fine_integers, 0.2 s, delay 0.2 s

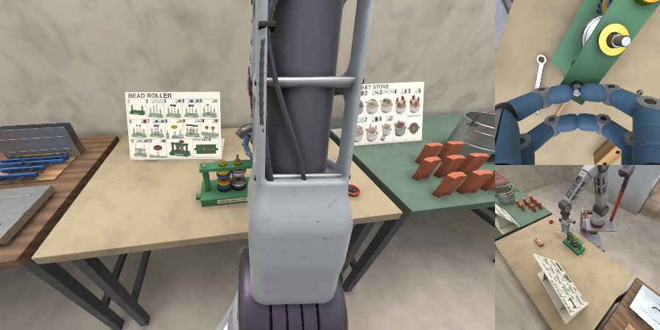R 560 -356 144, 0 0 -100, 97 -23 0, 7, tips 18 -12 130, 18 11 131, -18 6 130, -18 -6 130. Head -56 37. Camera 283 118 530, 45 -66 -60, -82 -57 0
56011,-35566,14408,24634,19474,-43,728,1790,-1195,13050,1842,1133,13109,-1842,565,12977,-1842,-614,12957,-9687,6456

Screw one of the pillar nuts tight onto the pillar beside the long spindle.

54710,-34413,14299,30829,5618,-18,0,1806,-494,12653,1842,-225,12358,-1842,-337,12425,-1842,338,12354,-9663,6462
